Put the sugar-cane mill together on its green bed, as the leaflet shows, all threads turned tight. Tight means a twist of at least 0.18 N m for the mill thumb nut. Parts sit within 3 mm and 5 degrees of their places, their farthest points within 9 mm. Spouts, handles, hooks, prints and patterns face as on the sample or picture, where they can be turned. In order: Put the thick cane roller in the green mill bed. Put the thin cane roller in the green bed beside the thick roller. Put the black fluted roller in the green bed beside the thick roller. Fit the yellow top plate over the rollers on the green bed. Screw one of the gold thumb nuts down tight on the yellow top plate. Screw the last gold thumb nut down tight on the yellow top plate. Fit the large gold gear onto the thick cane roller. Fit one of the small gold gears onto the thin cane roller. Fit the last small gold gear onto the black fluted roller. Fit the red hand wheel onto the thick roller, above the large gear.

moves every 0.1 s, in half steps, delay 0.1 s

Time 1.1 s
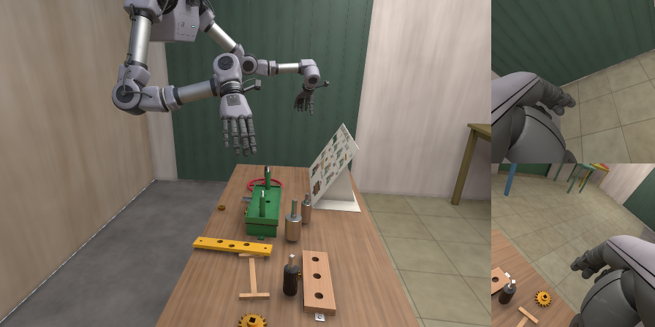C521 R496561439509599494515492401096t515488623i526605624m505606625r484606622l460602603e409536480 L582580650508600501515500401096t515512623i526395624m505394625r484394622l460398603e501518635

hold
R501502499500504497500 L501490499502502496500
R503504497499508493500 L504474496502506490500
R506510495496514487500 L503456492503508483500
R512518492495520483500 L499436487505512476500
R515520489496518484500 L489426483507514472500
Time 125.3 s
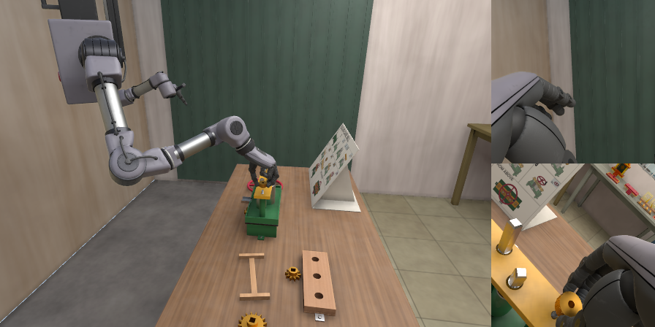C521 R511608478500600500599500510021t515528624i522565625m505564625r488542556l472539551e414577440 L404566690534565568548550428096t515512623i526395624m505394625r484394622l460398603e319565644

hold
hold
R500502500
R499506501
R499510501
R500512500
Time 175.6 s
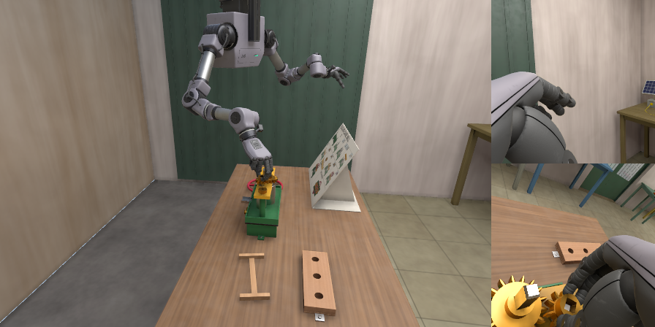C521 R511608495501600500557499418018t514530624i522564625m505563625r488543556l472540551e442555576 L649546715576565505462550422096t515512623i526395624m505394625r484394622l460398603e567545765

R500516500
R499516501
R499516501
R499516501
R500518503
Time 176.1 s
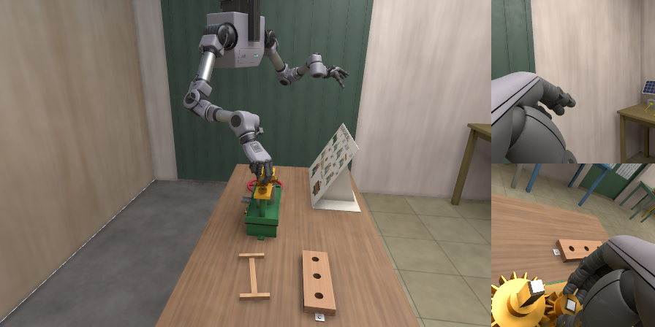C521 R511611495501600500557499418018t514529624i522564625m505563625r488543556l472540551e443556577 L649546715576565505462550422096t515512623i526395624m505394625r484394622l460398603e567545765

R499520501
R498524504
R497528506t505534486i499486495m500486493
R497532506
R496538507
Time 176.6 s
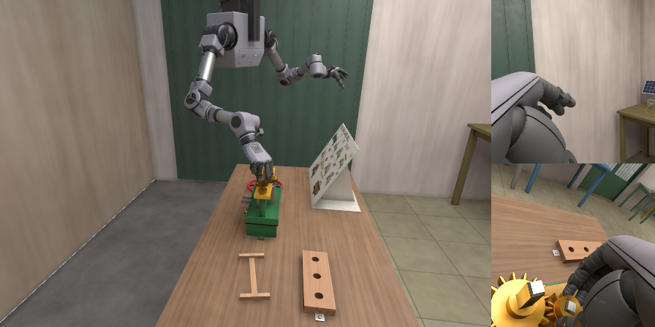C521 R511612494501600499557498418019t514527624i522561624m505560624r488543556l472540551e444557577 L649546714576565505462550422096t515512623i526395624m505394625r484394622l460398603e567545765

R496540507
R501500504500500500500
R500500506
hold
hold
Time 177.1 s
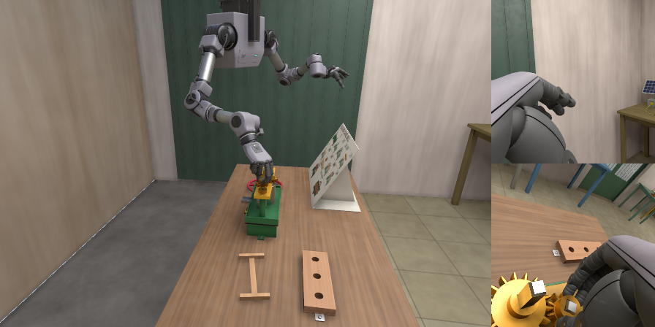C521 R511611495501600499557498418019t513527624i522562624m505561624r488543556l472540551e444557577 L649547715576565505462550422096t515512623i526395624m505394625r484394622l460398603e567545765

hold
Rt505533487i499486495m500485493
Rt502518495i499493498m500492497
R501506501t500501500i500500501m500499500
Rt500499500i500501500m500501500
hold
Rt500501500i500502500m500501500
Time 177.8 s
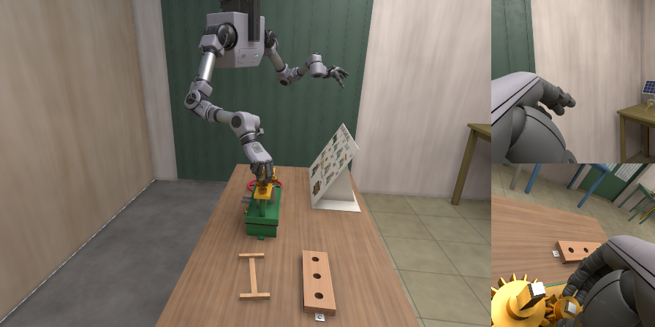C521 R512611494501600498557498418021t513525625i522562624m505561625r488543556l472540551e444557577 L649546714576565505462550422096t515512623i526395624m505394625r484394622l460398603e567545765

Rt500500499m500502500
Rt500497500i501507501m500506500
Rt501496499i501511501m500509500r500498505l500499504
Rt502497500i501513501m500510501r500499505
R499498501t502500501i501506501m500509502r500499505l500499505
R499480501t502501501r500498507l500499506
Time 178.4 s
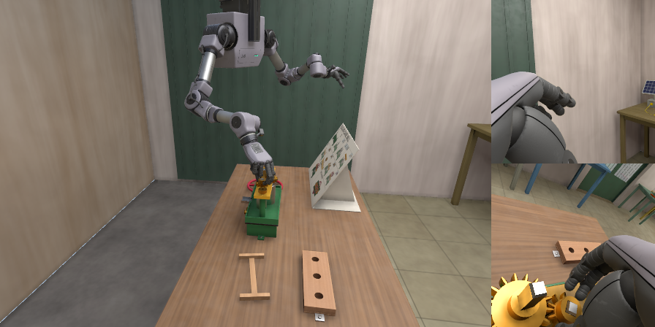C521 R512612494501600498557498418035t514521624i523573625m505569623r488542560l473539554e444557577 L649546715576565505462550422096t515512623i526395624m505394625r484394622l460398603e567545765

R499458501501506499500t501497500i500501500m500504500r500499505l500499504
R494444503506516495500t500497500m500501500r500499503
R487446509507524490500r500500501
R471462525506530489500
R459492535506532489500
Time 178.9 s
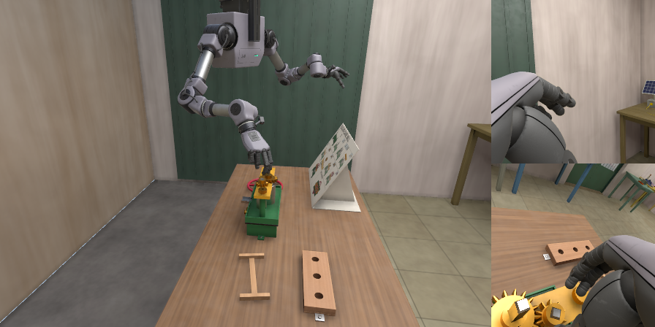C521 R510600496506600501545498411043t515518625i523576625m505576625r489540566l473538559e438553575 L650546714576565505462550422096t515512623i526395624m505394625r484394622l460398603e567545765

R455524540507532488500
R458544537506532486500
R462552536505532487500
R463556537503532486500
R465560536503532486500
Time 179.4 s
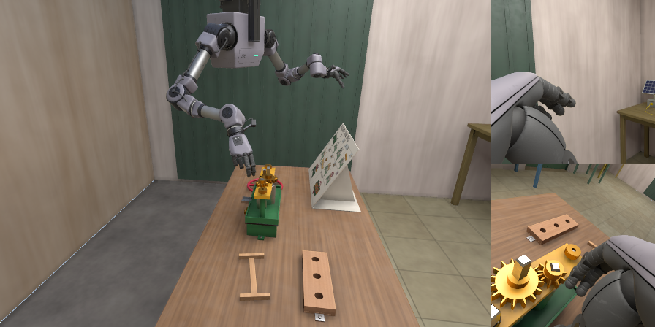C521 R499609507519598502516499401043t515518625i523576625m505576625r489540566l473538559e424551582 L649546715576565505462550422096t515512623i526395624m505394625r484394622l460398603e567545765

R465562533502532487500
R469562532499532487500
R472564532499532487500
R475564529500532486500
R478566526498534486500
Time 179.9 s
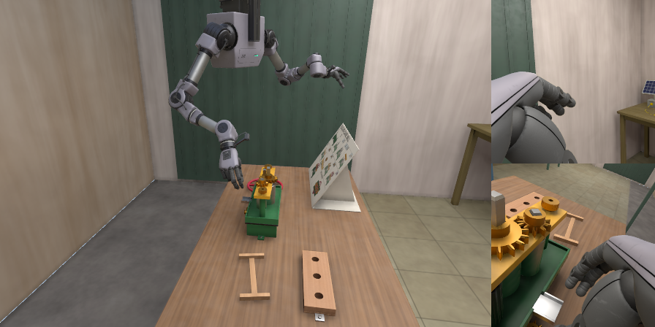C521 R491624515530595496488499401043t515518625i523576625m505576625r489540566l473538559e422557597 L649546715576565505462550422096t515512623i526395624m505394625r484394622l460398603e567545765

R484566521496532487500
R495562513498530489500
R504546499497524491500
R509530492497514494500
R506512495499506496500
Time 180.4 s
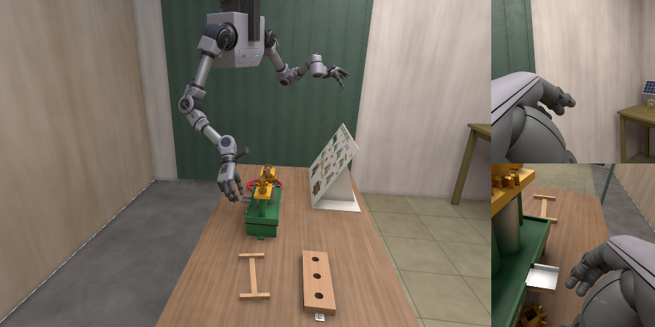C521 R489640519538591484461500408043t515518625i523576625m505576625r489540566l473538559e431565606 L649546715576565505462550422096t515512623i526395624m505394625r484394622l460398603e567545765

R501502499
R500500500500500500500
hold
R504504496
R510518485
R518530478
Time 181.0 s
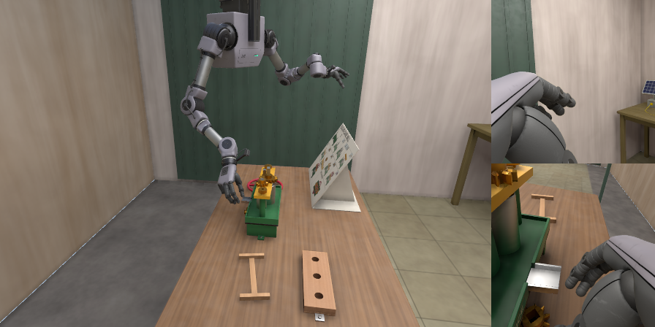C521 R490642517539590483459500409043t515518625i523576625m505576625r489540566l473538559e434566606 L649546715576565505462550422096t515512623i526395624m505394625r484394622l460398603e567545765

R524534472
R524528470
R524516470500500503500
R519510477
R510512488
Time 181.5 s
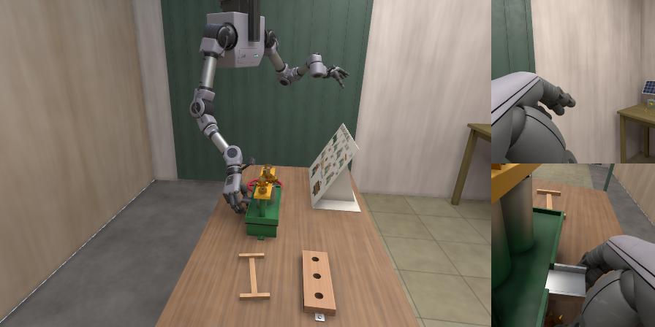C521 R495649510539591483459500409043t515518625i523576625m505576625r489540566l473538559e447568600 L649546715576565505462550422096t515512623i526395624m505394625r484394622l460398603e567545765

R499516501
R487516518
R478516529499502501500t496500500
R472514534t494498500
R469514537t492497500
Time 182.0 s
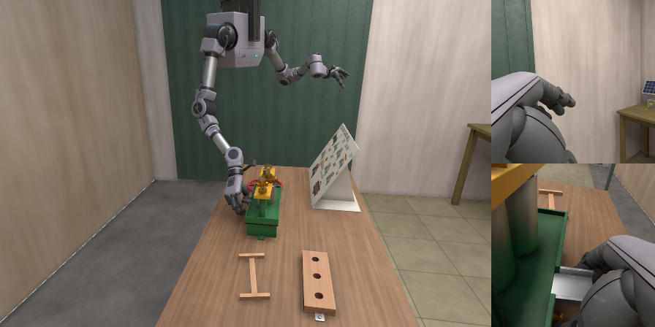C521 R496650509539590483459501409041t520520624i523576625m505576625r489540566l473538559e447568600 L650546714576565505462550422096t515512623i526395624m505394625r484394622l460398603e567545765

R469514537t491496500
R469512537t490495500
R468514536t490495500
R468514536t490494501
R469512537
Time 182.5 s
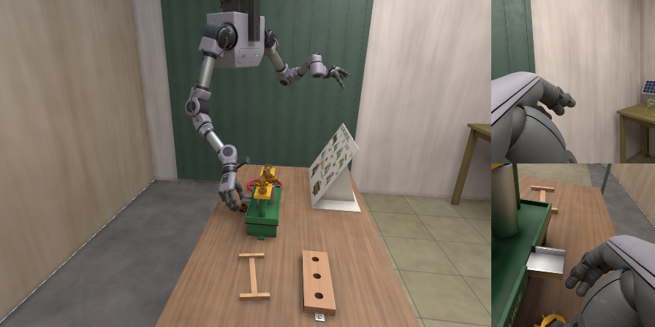C521 R489650517539590483459501409040t518520624i523576625m505576625r489540566l473538559e438567606 L650546714576565505462550422096t515512623i526395624m505394625r484394622l460398603e567545765

R472506534t490494501
R482494522
R491488511
R500490503
Rt505502500
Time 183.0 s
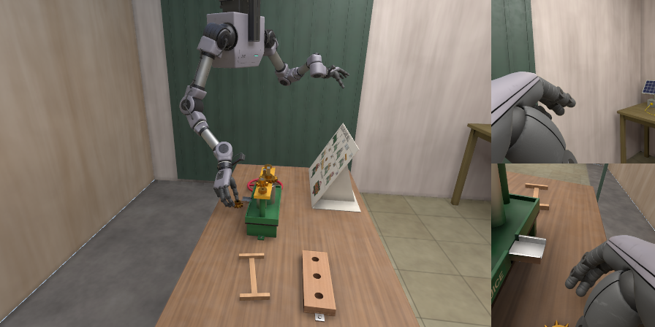C521 R484648523539591483459501409046t508515625i523576625m505576625r489540566l473538559e431566610 L649546715576565505462550422096t515512623i526395624m505394625r484394622l460398603e567545765

R500498500t507503500
Rt506503500
R500498500501498501500t503505500i500498500m500497500
R503494500504496507500t501504499i500499500m500498499
R507488504505494514500t501514497i500494499m500493498r500500498l500500499
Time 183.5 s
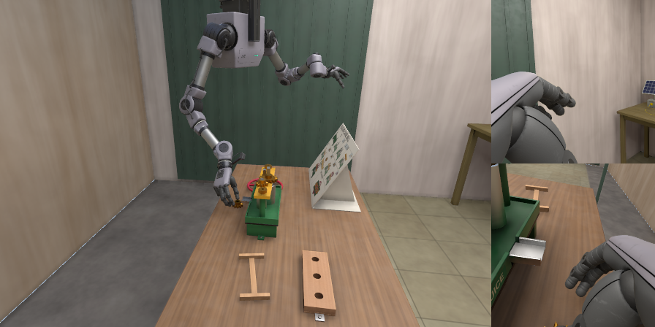C521 R484648523538591483459500409042t514518625i523575625m505575625r489540566l473538559e431565610 L649546715576565505462550422096t515512623i526395624m505394625r484394622l460398603e567545765

R510482510508490523500t500501500i500499500m500499500r500500499l500499500
R512478513510488526500t501505500i500498500m500498500
R514476515510488526500t500495501i500501501m500502501r500500501l500500501
R514474517510486529500
R514478517509486527500
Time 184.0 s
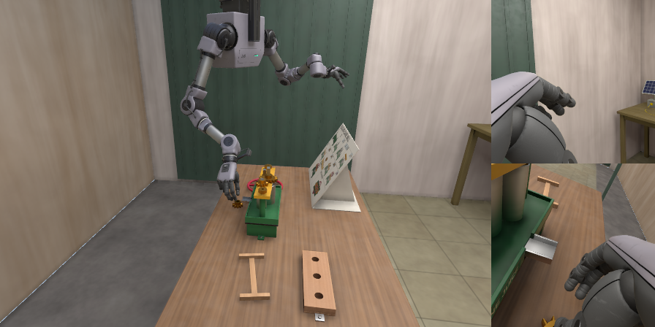C521 R486643526520598493467500405031t515525624i523572625m505571625r489540565l473537559e433566610 L649546715576565505462550422096t515512623i526395624m505394625r484394622l460398603e567545765

R509482513506488524500
R508490509505492520500
R505496506504494513500
hold
hold
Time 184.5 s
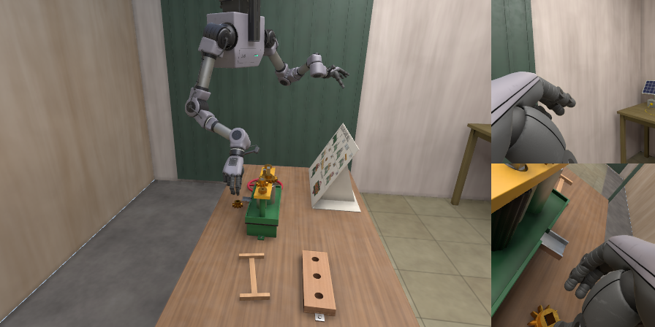C521 R488639530501600500476500403036t515522624i523573626m505573625r489540566l473538560e438568611 L649546715576565505462550422096t515512623i526395624m505394625r484394622l460398603e567545765

hold
hold
R500520500
R499540499
R500548500
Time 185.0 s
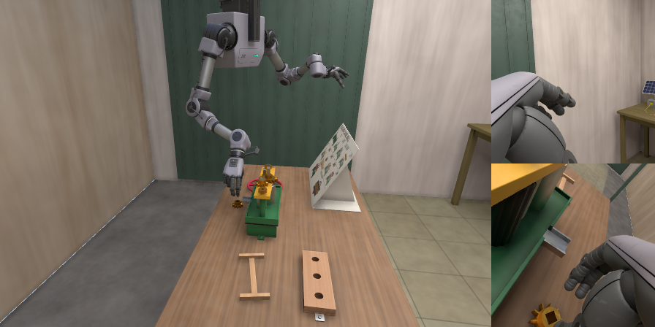C521 R488641530500600500477500403036t515522624i523573626m505573625r489540566l473538560e439568611 L649546715576565505462550422096t515512623i526395624m505394625r484394622l460398603e567545765

R500548500t500502500i500497500m500499500
R500540500t500505500i499494500m500495500
R500532500i499494500
R500518500t500504500i499494500m500495500
Rt500503500i499494500m500495500
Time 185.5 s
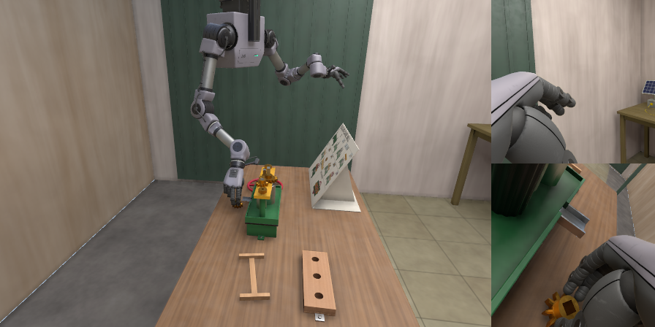C521 R488652530500600500477500403026t515526624i522567626m505568625r489540566l473538560e445570611 L649546715576565505462550422096t515512623i526395624m505394625r484394622l460398603e567545765

R499502501t500504500i499494500m500495500
Rt500499500i500499499m500495500
Ri500500499m500495500
Rt501514497i499492498m500495498r500500499l500500499
Rt503529491i499485496m500491496r500500497l500500497
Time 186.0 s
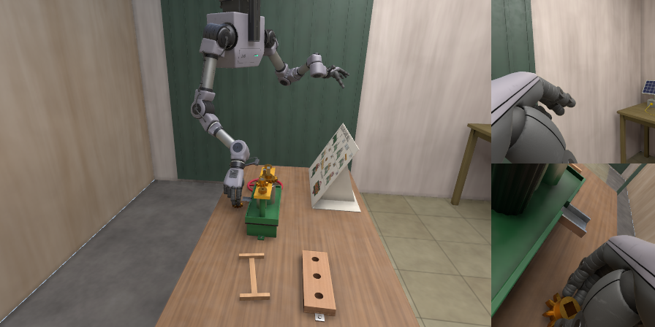C521 R488652529500600500477500403022t515525625i522563625m505562625r489540566l473538560e445570611 L649546715576565505462550422096t515512623i526395624m505394625r484394622l460398603e567545765

Rt504538484i498481493m500486492
Rt504533487i499483494m500487494r500500497l500500497
Rt504533486i499482493m500486493r500500497
R500500500t505534486i498481493m500485493l500500498
R500486500501498501500r500500497l500500498
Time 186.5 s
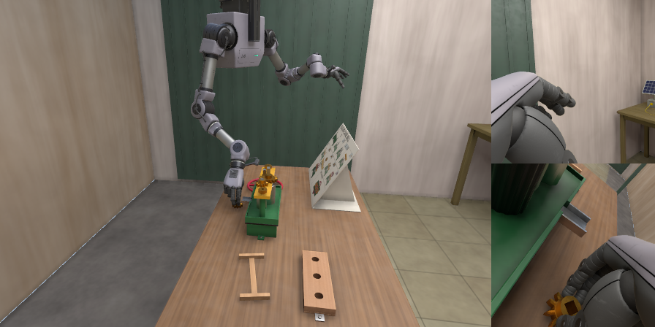C521 R488652530500600500477500403018t514529624i522562625m505562625r489540561l473538556e445570611 L649546715576565505462550422096t515512623i526395624m505394625r484394622l460398603e567545765

R500472500501492501500l500501498
R501464499500482500500r500501497l500501498
R501464499500472500500
R501464499500466500500r500501498l500501498
R501462499499464499500
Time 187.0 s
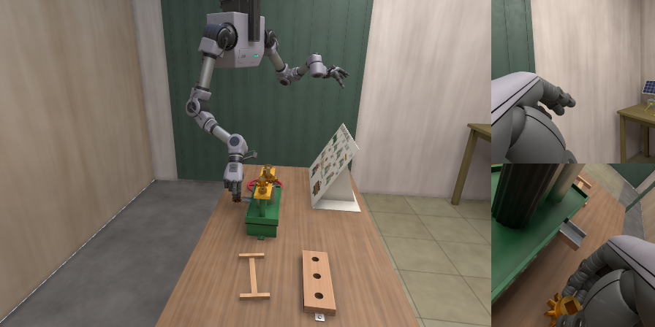C521 R488645530499600500494500400018t514528624i522562626m505562625r488541557l473539553e439568611 L649546715576565505462550422096t515512623i526395624m505394625r484394622l460398603e567545765

R501460499500464500500
R501460499500462500500i498481492r500502499l500501499
R503460497500462500500
R503462497500464500500
R506462497501464499500
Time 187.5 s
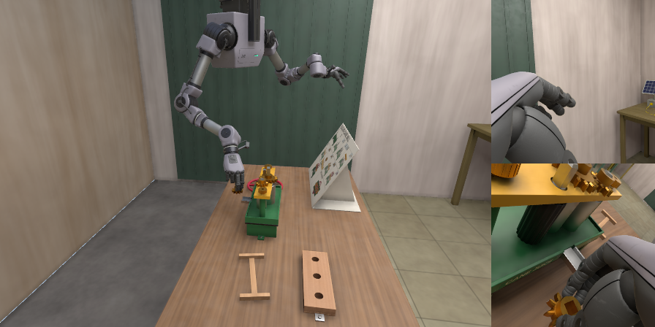C521 R488634529499600500528500404018t514528624i522561626m505562625r488543555l472540551e426563607 L649546715576565505462550422096t515512623i526395624m505394625r484394622l460398603e567545765

R506462497501462499500
R506460497500462500500
R506460497500464500500
R507462496501464499500
R507462496500462500500
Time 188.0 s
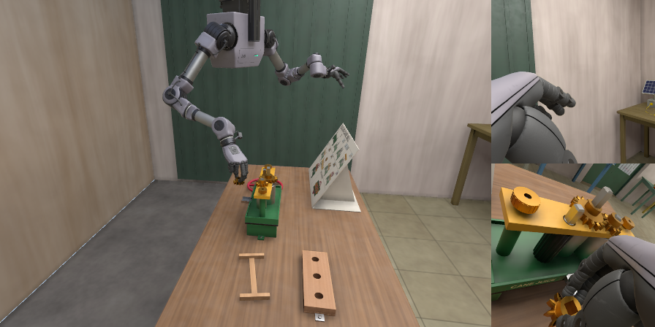C521 R490624529499600500560500420018t514528624i522561626m505562625r488543555l472540551e415553598 L650546715576565505462550422096t515512623i526395624m505394625r484394622l460398603e567545765

R509462495500462500500
R510464496501462499500
R513464493501464499500
R513464493500464500500
R513466493500464500500
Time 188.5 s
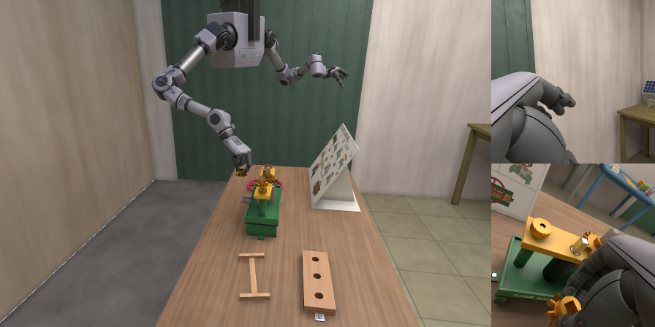C521 R493614528500600500584500445018t514528624i522561626m505562625r488543555l472540551e408540584 L649546715576565505462550422096t515512623i526395624m505394625r484394622l460398603e567545765

R516466493500462500500
R517466492500462500500
R519468491503464500500
R520470489503464500500
R522474491500464500500
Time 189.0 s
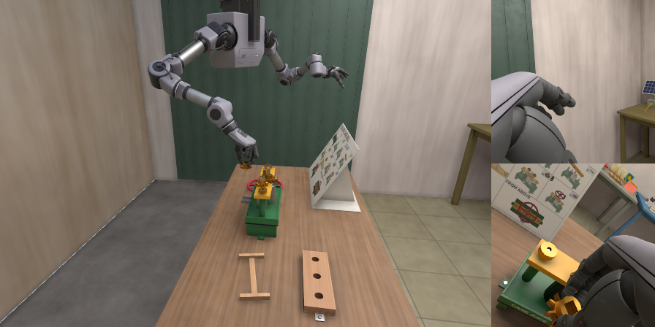C521 R498605525500600500598500478018t514528624i522561626m505562625r488543555l472540551e409526569 L649546715576565505462550422096t515512623i526395624m505394625r484394622l460398603e567545765

R524476491500462500500
R527478488500462500500
R529480487500462500500
R529486490500462500500
R532490487500462500500
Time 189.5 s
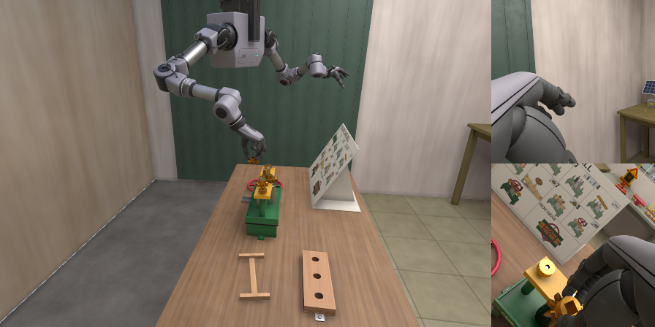C521 R504599522500600499599500513018t514528624i522561626m505562625r488543555l472540551e417528564 L649546715576565505462550422096t515512623i526395624m505394625r484394622l460398603e567545765

R533494486500462500500
R532500487501462501500
R527508488501464501500
R526512490500464500500
R522516491499466501500
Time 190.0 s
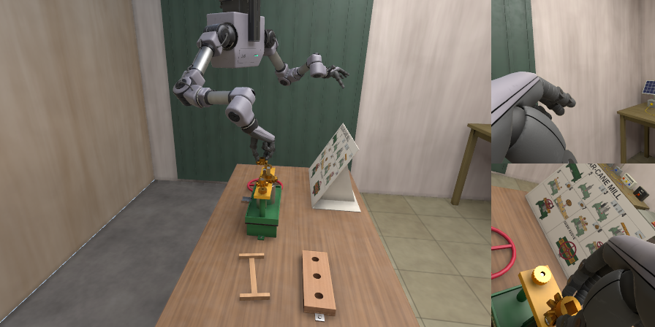C521 R512599519500600500590500544018t514528624i522561626m505562625r488543555l472540551e436542564 L649546715576565505462550422096t515512623i526395624m505394625r484394622l460398603e567545765

R514514495499474501500
R507510499500484500500t506534486i498480492
R500506500500492500500
R499502499
hold
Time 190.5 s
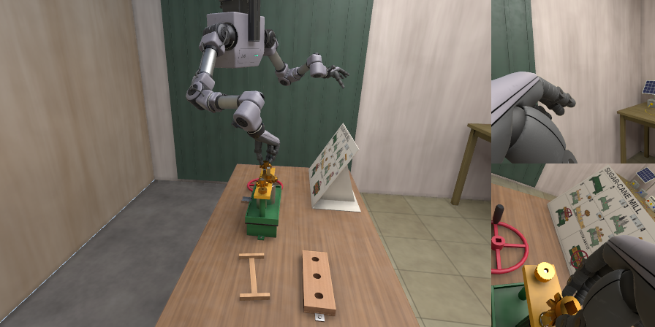C521 R515602518500600500578500562018t515528624i522561626m505562625r488543555l472540551e449547564 L649546715576565505462550422096t515512623i526395624m505394625r484394622l460398603e567545765

hold
R500500500
R500502503501502501500
R498504504504502504500
R498508504
R500510500
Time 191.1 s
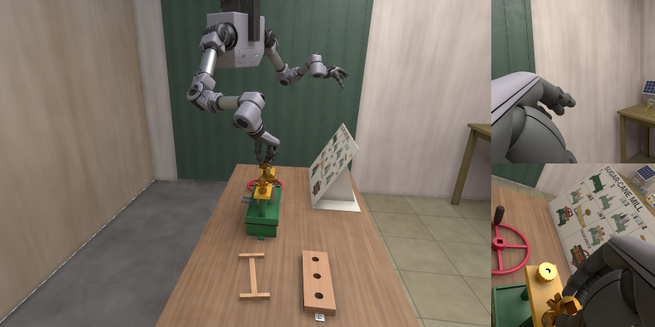C521 R515603519498600502579500561018t515528624i522561626m505562625r488543555l472540551e450547564 L649546715576565505462550422096t515512623i526395624m505394625r484394622l460398603e567545765

R500512500
R500512500
R500510500
R500510500500502500500
R500514500500506500500
